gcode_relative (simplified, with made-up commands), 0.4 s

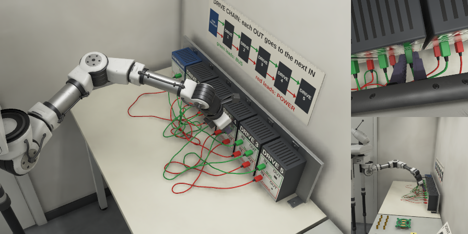R 924 -36 116, 50 3 -87, 6 -100 0, 14. Base. Camera 337 -820 1053, 32 66 -68, 90 -43 1

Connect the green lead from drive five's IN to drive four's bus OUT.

G91 G1 X0.0 Y0.0 Z0.0 A0.0 B0.0 C0.0 S26.7
